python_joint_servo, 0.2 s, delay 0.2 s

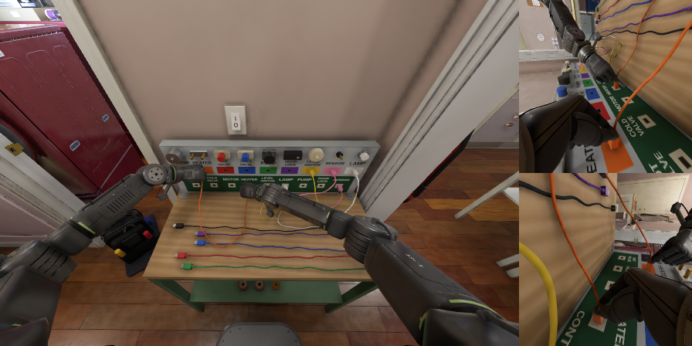R joints 51 14 -77 68 34 -21 -39, 615 48 865, 76 0 -65, 1 100 0, 0, tips 14 32 105, 14 44 106, 6 37 53, -8 34 49, -18 34 44. L joints 41 50 -48 86 91 -37 -99, 616 235 963, 76 0 -65, 1 100 1, 0, tips 17 -34 106, 14 -46 106, 5 -37 53, -8 -34 48, -18 -34 43. Torso joints 790. Base. Head 0 45. Camera 117 1 1464, 71 0 -70, 0 -100 0
right.servo_j([0.884, 0.250, -1.340, 1.183, 0.587, -0.362, -0.682])
right.gripper.move(0.000)
right.move_thumb(0.014, 0.032, 0.105)
right.move_index(0.014, 0.044, 0.106)
right.move_middle(0.006, 0.037, 0.053)
right.move_ring(-0.008, 0.034, 0.049)
right.move_little(-0.018, 0.034, 0.044)
left.servo_j([0.722, 0.867, -0.830, 1.496, 1.583, -0.640, -1.721])
left.gripper.move(0.000)
left.move_thumb(0.017, -0.034, 0.106)
left.move_index(0.014, -0.046, 0.106)
left.move_middle(0.005, -0.037, 0.053)
left.move_ring(-0.008, -0.034, 0.048)
left.move_little(-0.018, -0.034, 0.043)
torso.move(0.790)
base.move(0.000, 0.000, 0.000)
head.move(0.000, 0.785)

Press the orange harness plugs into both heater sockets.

right.servo_j([0.904, 0.240, -1.359, 1.149, 0.624, -0.341, -0.701])
right.move_thumb(0.017, 0.065, 0.087)
right.move_index(0.021, 0.012, 0.086)
right.move_middle(0.006, 0.038, 0.052)
right.move_ring(-0.008, 0.035, 0.047)
right.move_little(-0.018, 0.035, 0.043)
left.servo_j([0.703, 0.883, -0.823, 1.522, 1.580, -0.625, -1.714])
left.move_thumb(0.018, -0.069, 0.086)
left.move_index(0.021, -0.011, 0.085)
left.move_middle(0.005, -0.037, 0.054)
left.move_ring(-0.009, -0.036, 0.047)
left.move_little(-0.018, -0.035, 0.042)
base.move(0.000, 0.000, -0.001)
head.move(0.002, 0.787)
